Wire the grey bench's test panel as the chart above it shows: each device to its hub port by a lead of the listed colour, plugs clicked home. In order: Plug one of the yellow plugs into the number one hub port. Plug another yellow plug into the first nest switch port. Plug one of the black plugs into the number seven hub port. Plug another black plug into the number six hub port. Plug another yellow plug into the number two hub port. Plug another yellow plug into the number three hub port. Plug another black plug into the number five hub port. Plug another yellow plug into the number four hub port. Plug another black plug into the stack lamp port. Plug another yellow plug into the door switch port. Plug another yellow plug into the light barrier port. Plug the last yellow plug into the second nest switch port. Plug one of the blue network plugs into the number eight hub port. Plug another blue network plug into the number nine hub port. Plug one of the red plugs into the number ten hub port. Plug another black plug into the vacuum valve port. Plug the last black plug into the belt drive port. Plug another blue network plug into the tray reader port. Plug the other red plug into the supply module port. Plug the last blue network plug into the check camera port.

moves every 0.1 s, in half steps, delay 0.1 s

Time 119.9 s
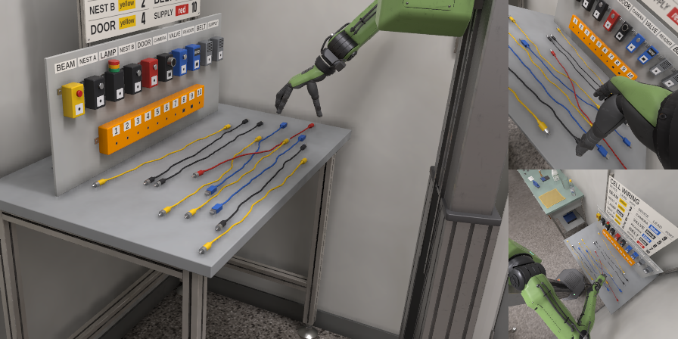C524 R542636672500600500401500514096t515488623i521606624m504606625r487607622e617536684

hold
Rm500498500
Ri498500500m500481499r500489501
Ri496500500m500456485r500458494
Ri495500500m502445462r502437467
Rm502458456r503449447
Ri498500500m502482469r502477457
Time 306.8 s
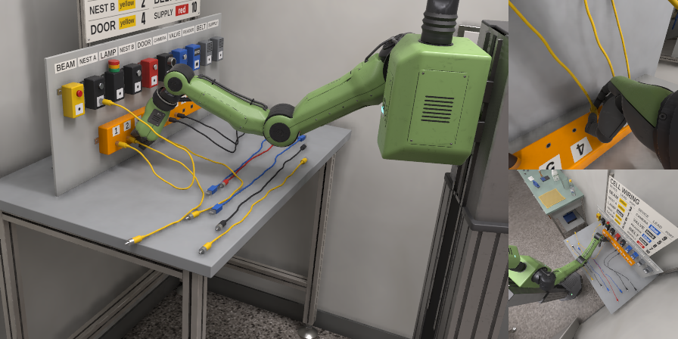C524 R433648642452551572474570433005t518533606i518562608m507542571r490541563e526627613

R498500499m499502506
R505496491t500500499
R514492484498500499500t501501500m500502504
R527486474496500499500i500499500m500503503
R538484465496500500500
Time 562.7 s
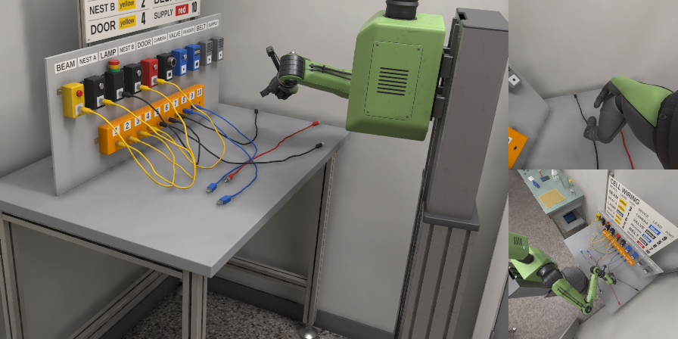C524 R521636706449570550573506568012t518528606i517566608m506544574r490540566e598618673

R521546589491552501500
R523546587489554500500
R525544584489554500500
R528540579489554500500
R529536572489552502500
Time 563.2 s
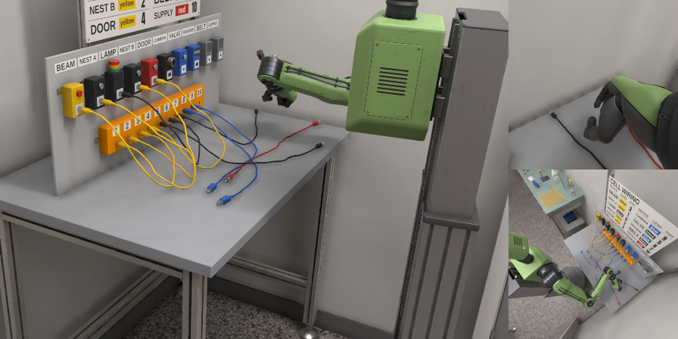C524 R527647726472575561595510531012t518528606i517566608m506544574r490540566e584621671

R532532563489550502500
R533528555489550502500
R536524545487548500500
R538520535485546499500
R540516525485546499500
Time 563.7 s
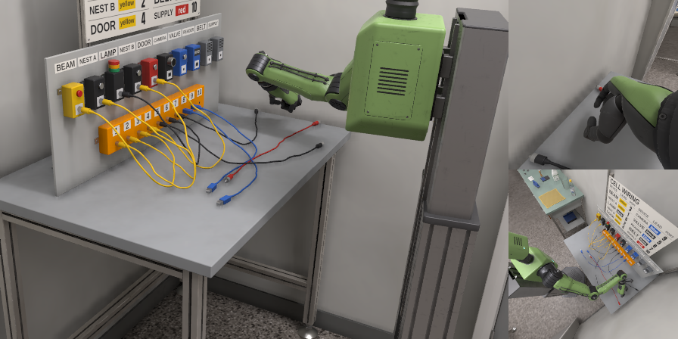C524 R537655741499581558598512486012t518528606i517566608m506544574r490540566e569617673

R541514515484546498500
R545512504482546498500
R549512495482544498500
R550514486482540496500
R549514478483534494500
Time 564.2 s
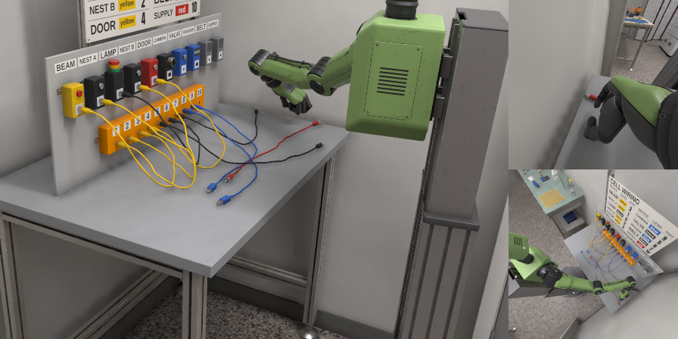C524 R549659742520589541584505447012t518528606i517566608m506544574r490540566e557606677

R543516471484528492500
R537516469486524493500
R529514474489518494500
R521508482493510495500
R510504489497504497500
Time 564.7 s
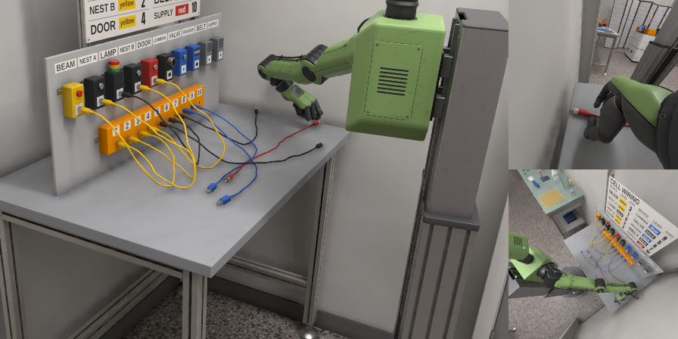C524 R560663734533592524571493430012t518528606i517566608m506544574r490540566e554601678

R504502495498502499500
hold
R500498500500500500500
hold
hold
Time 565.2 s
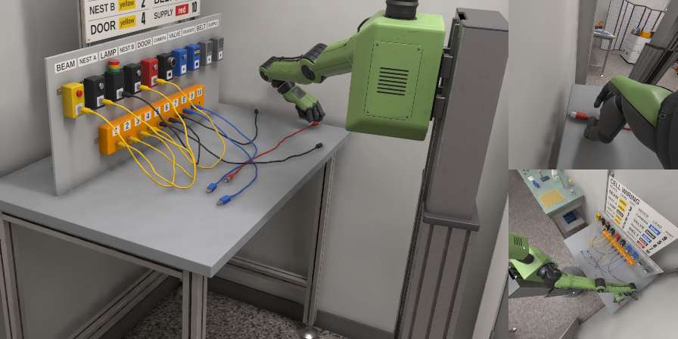C524 R560664734533592523570492429012t518528606i517566608m506544574r490540566e554601678

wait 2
R503504503503498499500t500502500i500498499
R506506507503494497500t500506498i501494497m500500498r500500498
R507510509507490494500t500502499i500497499m499500500r500500499
R508514512508488495500t501507498i501494498m500500498r500500498
R510520512508488496500t500499501i500500501m500500501r500500501
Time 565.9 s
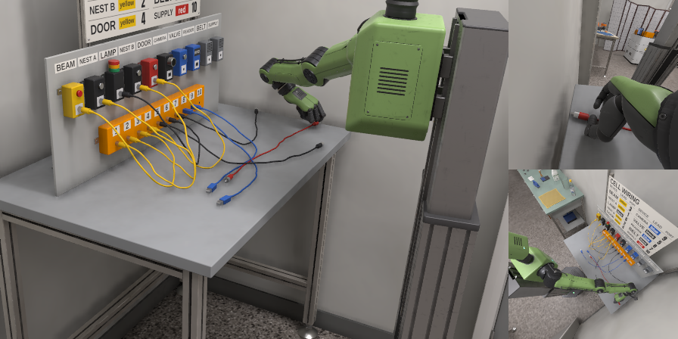C524 R562665736535589529574493433005t518532605i518562606m506544573r490540565e557606677

R510524514506490500500t501504499i501496499m500500499r500500499
R507526509506494502500t499496502i499503502m500500502r500500502
R504522506
R501512503501500503500e498500499
Rt499502502i500496501e498494499
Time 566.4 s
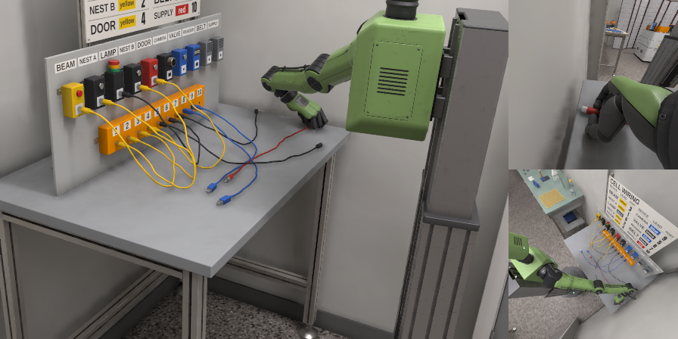C524 R563670738532588534577496436005t518533605i518563607m506543574r490540566e558608676

R500506500
Rt500502501i501495500
Rt500501499i501497498
Rt501508496i502491495m500500497r500500497
R504506500t501515492i503485491
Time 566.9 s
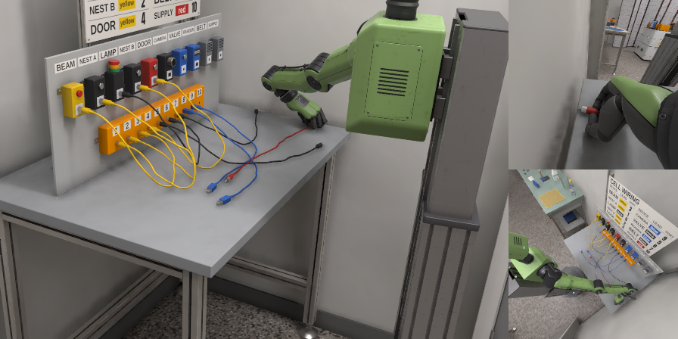C524 R563670738532589534577497436002t518534605i519559608m506543574r490540566e557607676

R503506499t501517491i503483489m500500497r500500497
Rt501517491i503483490m500500497r500500497
R501504498m500500497r500500497
Rm500500497r500500497
Rm500500497r500501497
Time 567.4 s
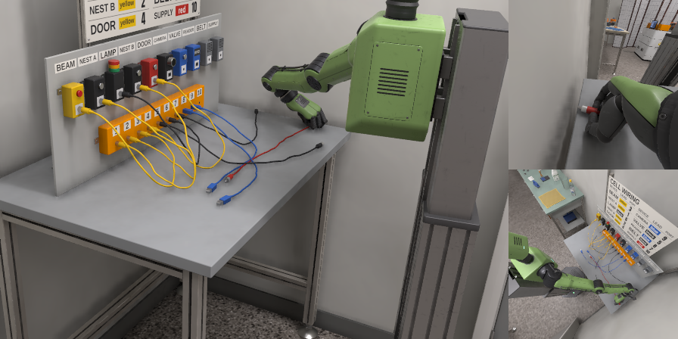C524 R563670738532589534577497436000t519536605i520558607m506544569r490540561e557607676

R501502498
R503492499499500497500m500500497r500501497
R501476498497500497500
R491456507498500499500t502515491i502485490m500500497r500501498
R479442516500496506500t501511494i501489493r500501498
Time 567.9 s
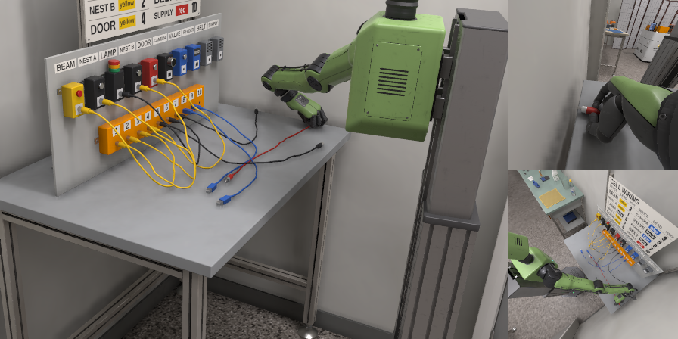C524 R563666739533589533577495437000t518536605i519558607m506544565r490542557e558607677

R458434527503490514500t501507497i501492496m500501498
R438432535505484521500r500501499
R422426537507476526500m500501499
R417422535507470526500
R411422527509460522500
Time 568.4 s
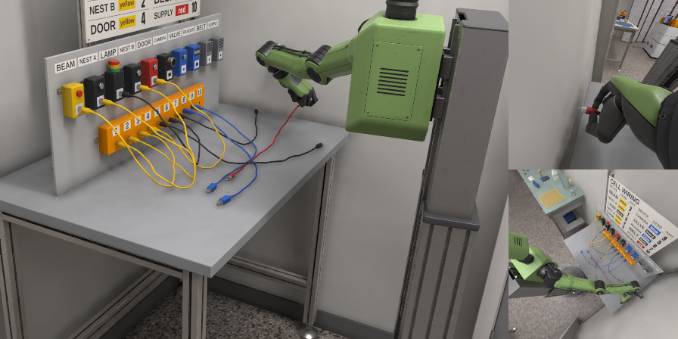C524 R546648748511591540586512450002t518535606i520558608m506545562r490543555e557600679

R410430518508452518500
R411444503508448512500t501509495
R415456492508446507500t502511494i501490494
R420470479508444503500t502513493i501488493
R426482469504444500500t501508496i500492496
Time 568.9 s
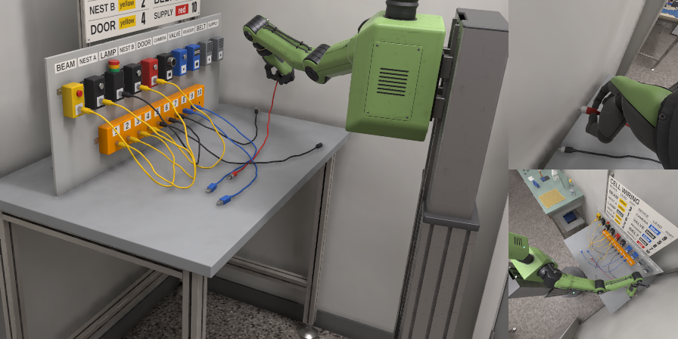C524 R525634749484588544597523489001t518535605i520558607m506545562r490543555e557604678

R431494457503444497500
R433502452504444495500i501493496
R435510444504444495500
R439516439502444494500
R439524435502444494500
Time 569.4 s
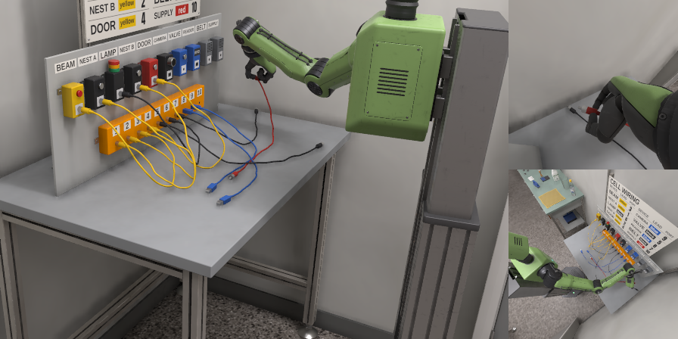C524 R507634737468588535591518538001t518535605i518558607m506545562r490543555e559614673

R440530433502444494500
R438538430501444496500
R436544430501446498500
R433548435498450499500
R432546443497456501500
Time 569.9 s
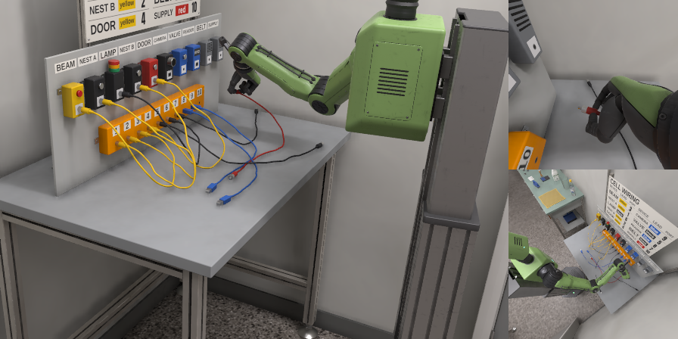C524 R490645717457589516559514579001t518535605i518558607m506545562r490543555e560624665

R433538462497466503500i502491496
R439528480494478504500t501511495i502490495
R454512498494490504500t501509496i502491496
R472502507t501511494i502490494
R487498506t501510495i501490495
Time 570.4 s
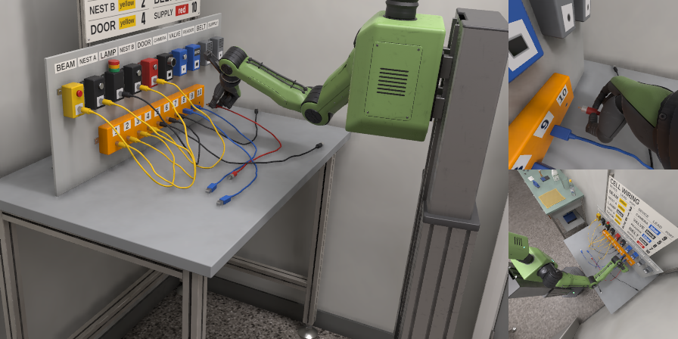C524 R476651713453588505544519588001t518535605i519558608m506545562r490543555e553626660

Rt501507496i501492496
hold
hold
Rt501508496
hold
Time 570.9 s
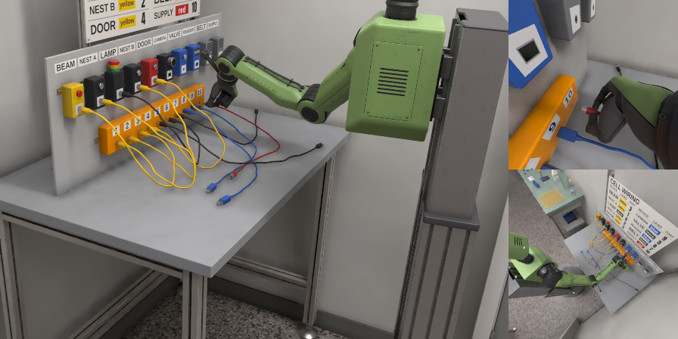C524 R476651713453588504544519588002t518535605i519558608m506545562r490543555e553626660

R497500501499502502500
R495500502499504504500
R493500502497504503500
R490500503
R490500503
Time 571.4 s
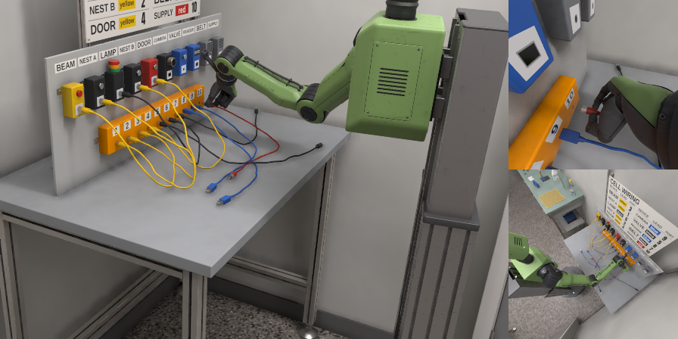C524 R474651714452587504546521586002t518535605i519558608m506545562r490543555e551625660

R492500504499500502500
R493500502
R492498504
R492498504498500499500
R492500504
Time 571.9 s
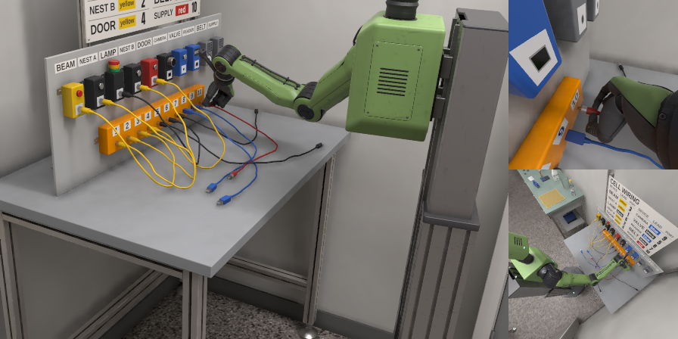C524 R473651715451587503545522586002t518535605i519558608m506545562r490543555e549624660

Rt502509496i501491495
Rt502511495i501490494
Rt503513494i502488493
R497500501t503514492i503487492
Rt504517490i503484490
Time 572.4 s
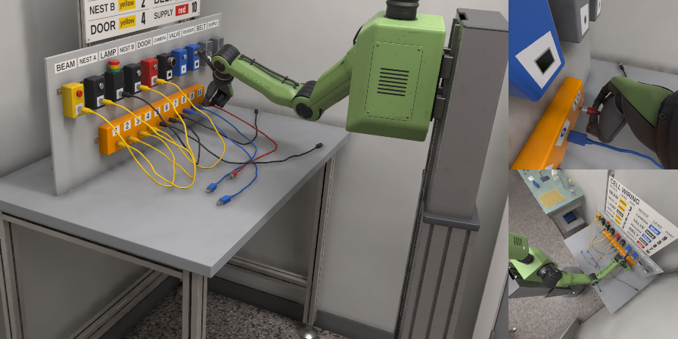C524 R472651715451587503545523586001t517535605i520558607m506545562r490543555e549624660

R493498502499500502500i502483489
R490500505t504518489i504484490
R489500507
R487500506497500501500
R486500508
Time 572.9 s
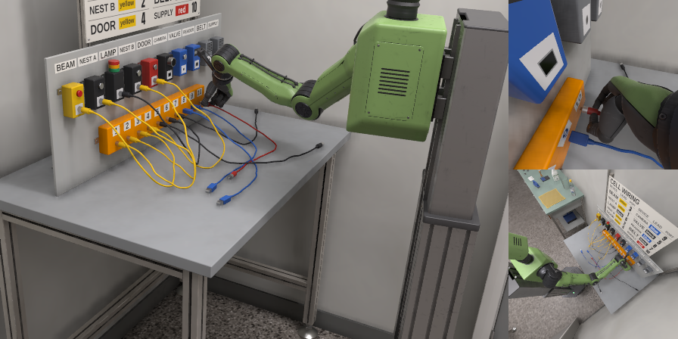C524 R471651715450587502546524586001t516536605i518558607m506545562r490543555e547623659

R485500507
R484498509
R484500509
hold
Rt504517491
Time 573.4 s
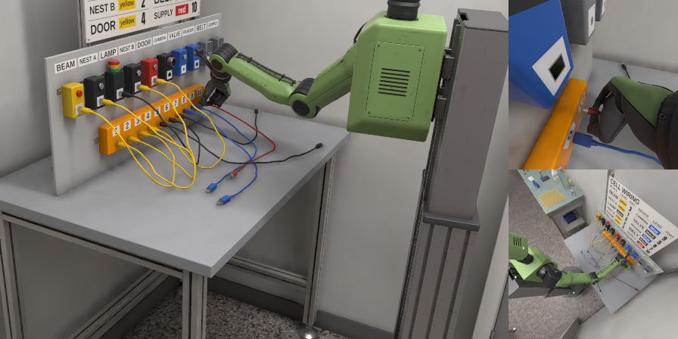C524 R470651716450587502546524586001t516536605i518558607m506545562r490543555e546622659

R494500504
R497500501
hold
hold
Rt503513493i503487493
R497500503t501505498i501495498
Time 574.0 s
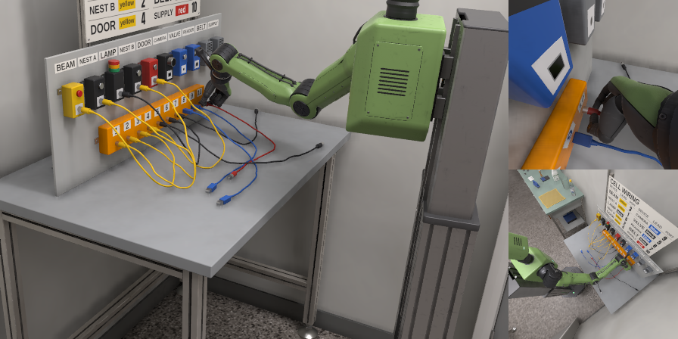C524 R470651716450587502546524586001t516535605i518558607m506545562r490543555e546622659

Rt500499500i500501500
Rt500498500i500502500
R497502501t500497500i499503500
Ri500502500
R502500501i500501500
R509492499501500498500
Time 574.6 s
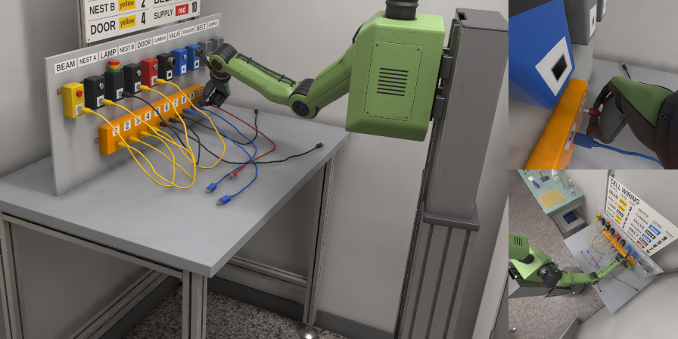C524 R470651716450587502546524586006t516532605i518561607m506545562r490543555e546622660

R517482495503500497500
R528470493508500496500m500499502r500499502
R540464491510498495500t501500500i500501500m500499506r500499505
R556472487515494493500m500498507r500499506
R570484479521486489500t501497501i499504500m500499507r500499505
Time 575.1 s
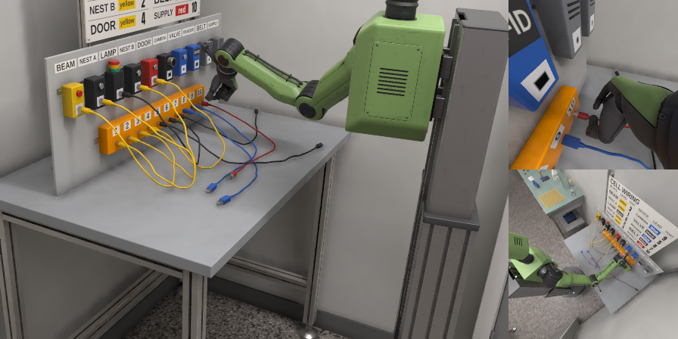C524 R480644714454588509544514589006t516532606i518562607m506543569r490542560e554624662

R586494474527478484500m500500506r500499505
R598500472531470479500r500499504
R600504471531466473500t501499500m500501503r500499503
R594504471530466471500t501499500r500499502
R583504473526468471500
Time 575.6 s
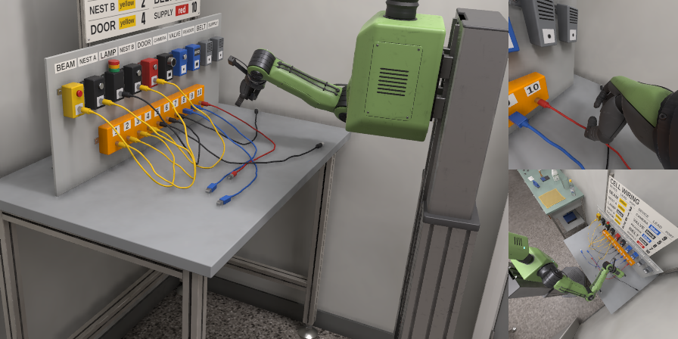C524 R505644707469592523518482597011t517528606i517566608m506544574r490540566e585625668

R570504477521472472500
R554504481516476474500
R542504484513482477500
R530502488508488484500
R520502492504492489500
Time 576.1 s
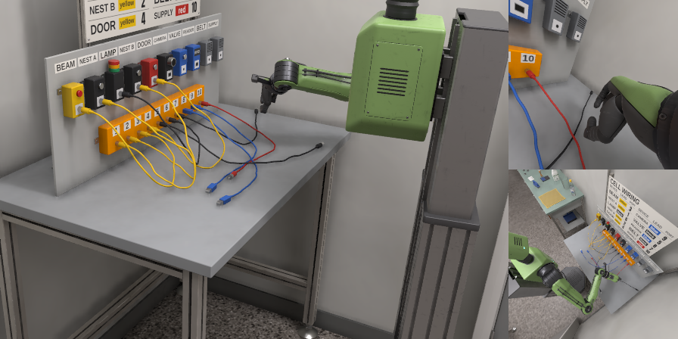C524 R517644703482594530497469595012t517528606i517566608m506544574r490540566e601615674

R508502496502496494500
R503500499
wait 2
R500502500
R500512500e500510500
R500526500e500526500
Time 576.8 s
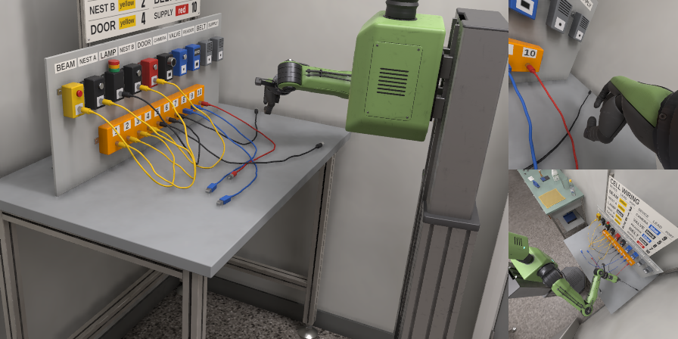C524 R519645703483594530495468595012t517528606i517566608m506544574r490540566e602615674

R500540500e500540500
R498544499e498546499
R498538499e498540499
R499520497e498524499
hold
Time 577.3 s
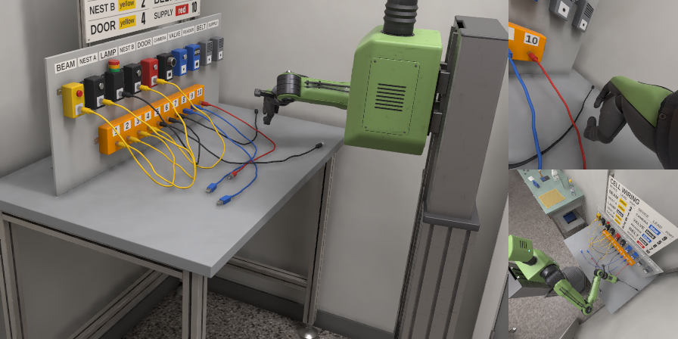C524 R519654703483594530495469595012t517528606i517566608m506544574r490540566e602624674

hold
R500500500
hold
hold
R507500498501498496500
R515500495503494491500
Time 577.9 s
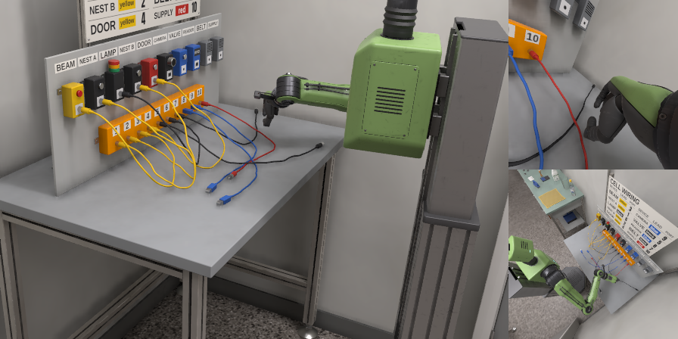C524 R519654703483594530495469595012t517528606i517566608m506544574r490540566e602624674

R525502490507490486500
R533502487509486482500
R544502484512484474500
R552504481512482468500
R557506478512478462500
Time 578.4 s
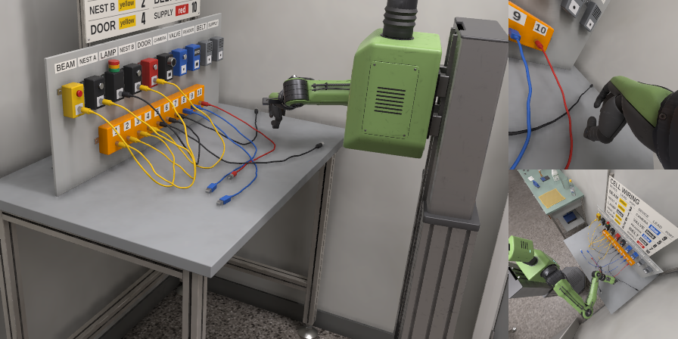C524 R528655700495593536479464591012t518528606i517566608m506544574r490540566e608613679

R560506475513476458500
R563508474513474454500
R563510474511474453500
R560510475511476453500
R560512475509476452500
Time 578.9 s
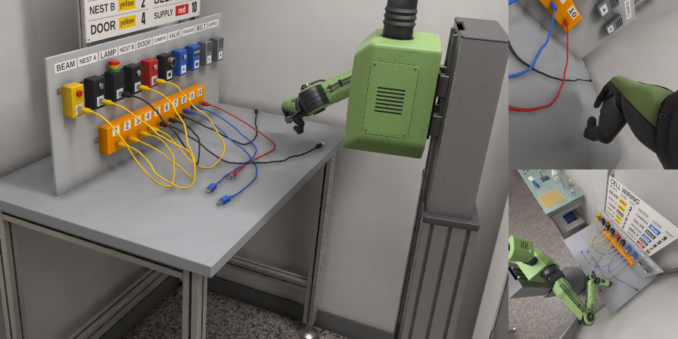C524 R546656694523584549443471577012t518528606i517566608m506544574r490540566e608593686

R558514477506478455500
R553514479504480459500
R545512482504484465500
R537512486502488471500
R529510490501492479500
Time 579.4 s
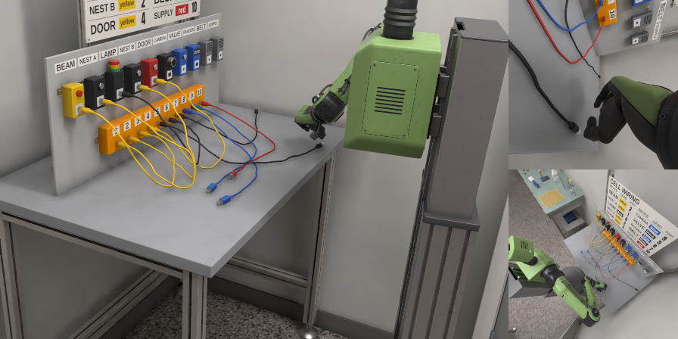C524 R558659689539572558425489565012t518528606i517566608m506544574r490540566e600583689

R521508491499494485500
R511504493499496491500
hold
hold
hold
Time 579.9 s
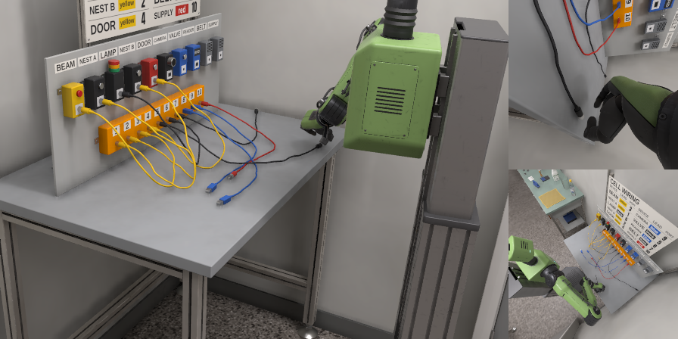C524 R562660688543568559421496562012t518528606i517566608m506544574r490540566e599582689

R500512500496498500500t500501500
R500524500494498500500t500505499i500496499m500500499r500500499
R500534500489496500500t500502500i500498500m499500500r500501500
R500538500487496500500t501505498i501496498m500500499r500500499
R501532498489496500500t500499501i500500501m500500501r500500501
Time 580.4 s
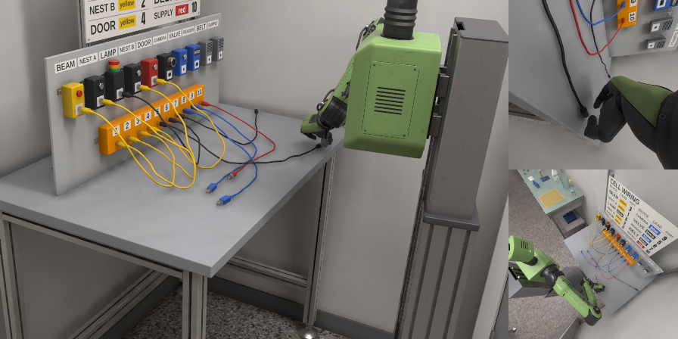C524 R562666688542572555420500560007t518531606i518563607m506544574r490540565e598582689

R501524498492498499500t500502499i500497499m500500499r500500499
Rt499498501i499501501m500500501r500500501
Rt500498501i500501501
R500506500t500503501i500497502
R499506502498500499500e493498502
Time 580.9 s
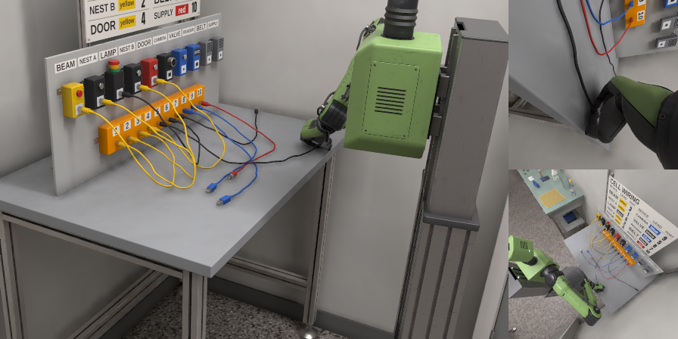C524 R562669687541574553419502559007t517532606i518563606m506543574r490540566e599583689

Re490494503
Rt501503500i500496501
Rt501498500i500500501
Rt502505497i501494498m500500498r500500498
Rt502512493i502488494m500500497r500500497
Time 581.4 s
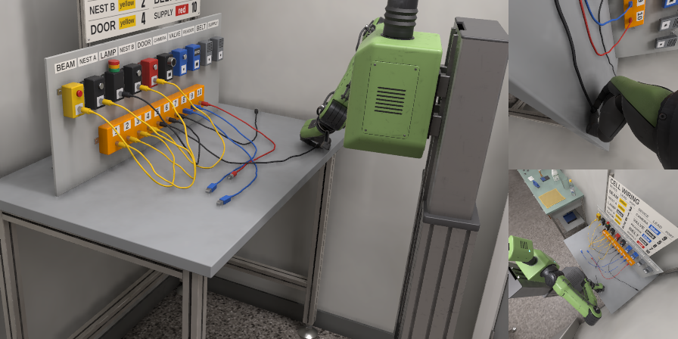C524 R562669687541574553419502559003t517534606i518561607m506543574r490540566e598582689

Rt503517490i504483491m500500497
Ri503484492m500500497r500500497
Rm500500497r500500497
Rm500500497
Rt502517490i503483491m500500497r500500497
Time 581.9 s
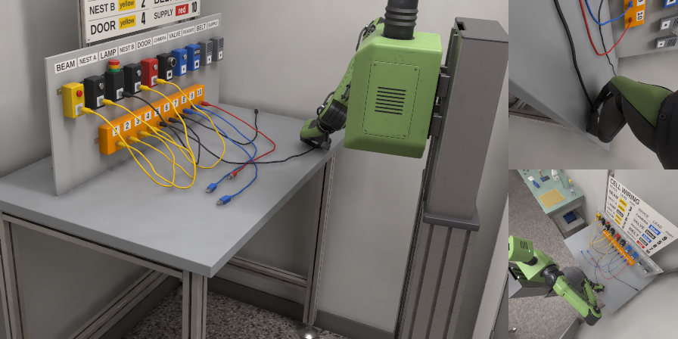C524 R562669687541574553419502559001t518536605i519561606m506544569r490540561e598582689

hold
R502502501501500498500m500500497r500501497
R502492501504502500500
R501476503511504500500m500500497r500501498
R499458504517504500500t503515491i503485491m500501498r500501498
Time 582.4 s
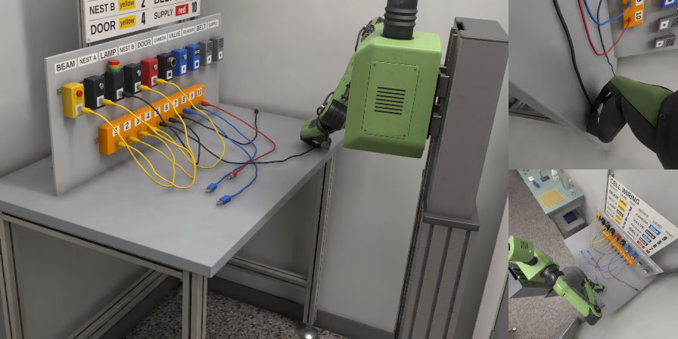C524 R562667688541573555420500560001t517536606i519560607m506544565r490541557e597581690

R487442512522504499500t502511494i502489494m500501498
R469432525523502496500t501507496i501492496m500501498r500501499
R458430533521500495500t501508495r500501499
R452432531519498494500t501510494i502490495
R447436527514494492500t501512493i502488494
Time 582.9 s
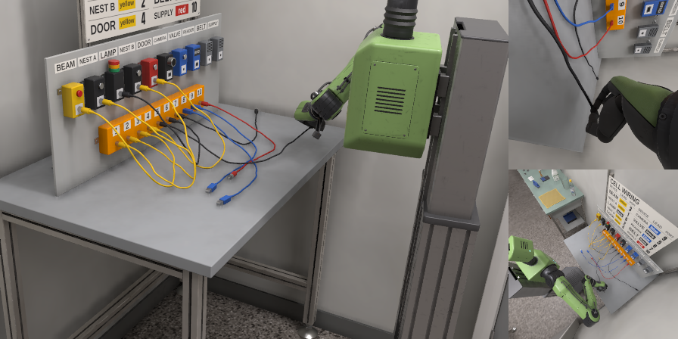C524 R554650694544561566421492560002t518535606i518560607m506545562r490543555e603586688

R447444521510492491500t502514492i503487493
R448450515506490489500t502516490i503485491m500500501
R449454511503488491500t502517489i503484490
R450460507502486490500
R451464505500484487500t503518489i502482489
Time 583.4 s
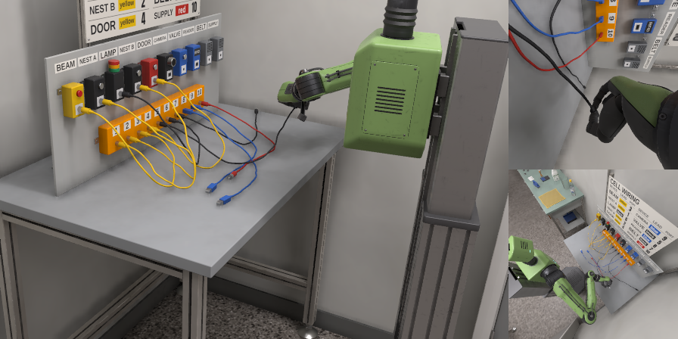C524 R540637698543554572414498552002t517535606i519560607m506545563r490543555e606602684

R450466503500484487500
R450470503499482485500
R450472503499480485500
R449476500500480483500
R449476498499478480500
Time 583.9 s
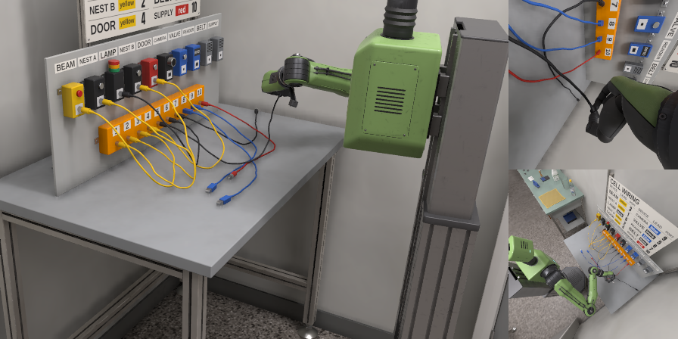C524 R528630699538551577408510539002t518535606i518560608m506545563r490543555e597619678

R448478496499478478500
R448480496499476478500
R448482496500474477500
R448482496501472475500
R447482493500472472500
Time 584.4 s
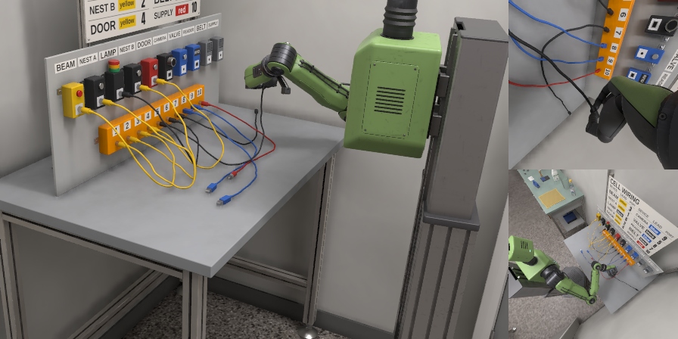C524 R514625698531545584406529518002t518535606i518560608m506545563r490543555e580632671

R445482493500470470500
R445484493503468469500
R446486491503464469500
R447488489504464467500
R445488488504462467500
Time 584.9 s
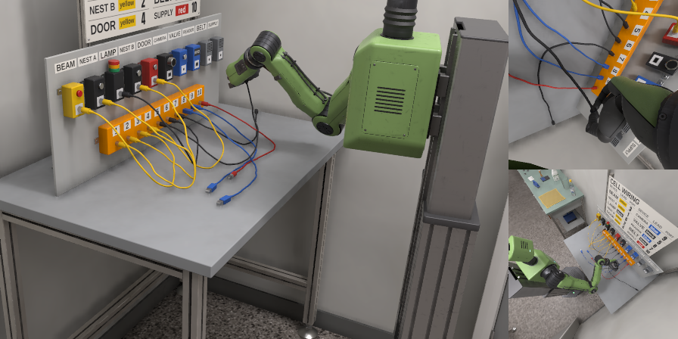C524 R498620697514537592418557490002t518535606i518560608m506545563r490543555e561636663

R445488488506460466500
R445490486508458467500
R445492486509456465500
R443492487509454465500
R441492487508454467500
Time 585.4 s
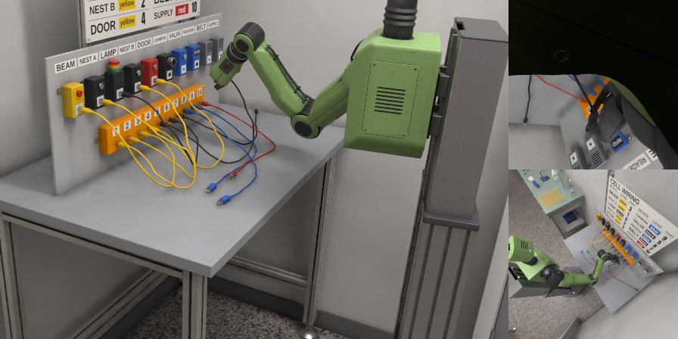C524 R482618694488530594448579468002t518535606i518560608m506545563r490543555e546635655

R441494487507456469500
R444494490507458470500
R444494494505462474500
R447494500501470479500
R453496506499482487500
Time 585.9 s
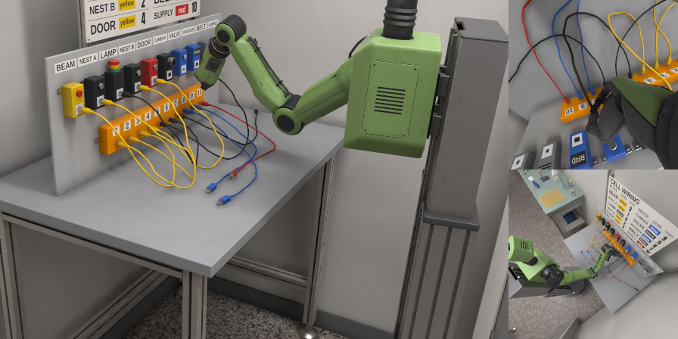C524 R467616692466533588480589459002t518535606i518560608m506545563r490543555e533630650

R464498510
R478500509t501517490i504484489
R490500503499500502500t500512494i502488493m500501499r500501500
Rt500508496i502491495
R501498498t500508496m500500499
